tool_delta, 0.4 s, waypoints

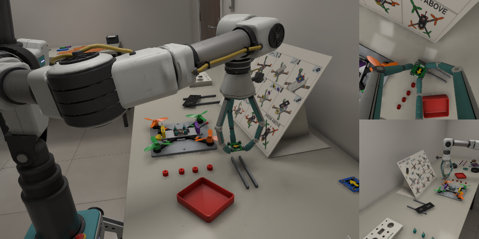R 123 376 617, 0 100 0, 12 0 -99, 40, tips 0 -24 199, 23 13 199, -25 15 199. Base. Camera 428, -3 42 91, 100 8 0

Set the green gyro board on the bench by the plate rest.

R504505534500501500485t500504499i486495497m514496497 B500500500
